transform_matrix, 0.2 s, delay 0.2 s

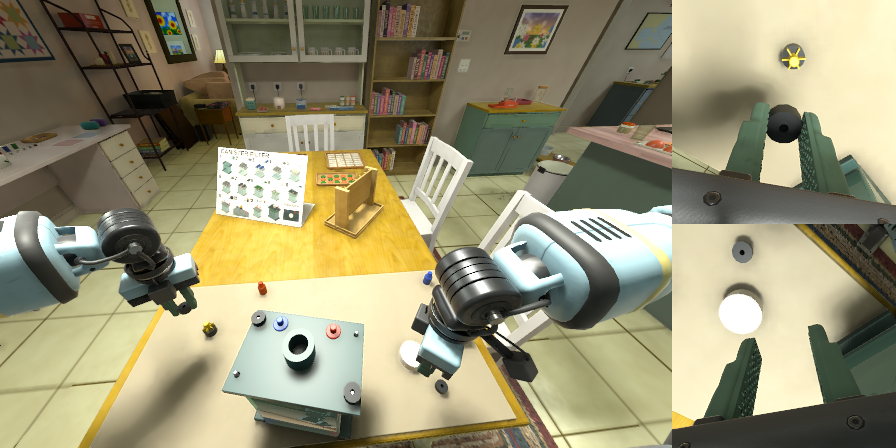R 323 -187 183, 0 0 -100, -78 62 0, 37. L 473 301 172, 1 1 -100, 42 -91 -1, 24. Base. Camera 173 -8 618, 78 -7 -62, -9 -100 0
right matrix: -0.624 -0.782 -0.001 0.323 -0.782 0.624 0.005 -0.187 -0.003 0.004 -1.000 0.183; gripper: 0.037
left matrix: 0.907 0.421 0.009 0.473 0.421 -0.907 0.010 0.301 0.012 -0.006 -1.000 0.172; gripper: 0.024
base: 0.000 0.000 0.000

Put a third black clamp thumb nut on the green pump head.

right matrix: -0.075 -0.997 0.000 0.318 -0.997 0.075 0.001 -0.251 -0.001 0.000 -1.000 0.093
left matrix: 0.720 0.694 0.001 0.396 0.694 -0.720 0.004 0.222 0.004 -0.002 -1.000 0.222; gripper: 0.000
